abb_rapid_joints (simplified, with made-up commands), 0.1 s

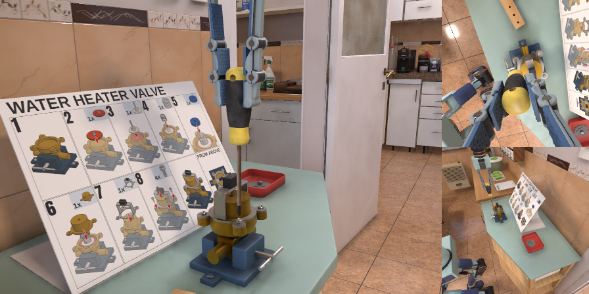R joints -2 21 42 78 -14 86 -38, 443 264 1115, 0 0 -100, 99 -15 0, 31. Torso joints 284. Base. Camera 239 718 1157, 44 -87 -23, -90 -44 -3
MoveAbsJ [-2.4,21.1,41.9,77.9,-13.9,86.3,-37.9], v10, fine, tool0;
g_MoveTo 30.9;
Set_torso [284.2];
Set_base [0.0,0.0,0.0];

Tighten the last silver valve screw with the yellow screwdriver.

MoveAbsJ [-2.4,21.1,41.9,77.9,-13.8,86.3,-37.8], v10, fine, tool0;
g_MoveTo 22.1;
Set_base [-0.1,0.0,0.0];
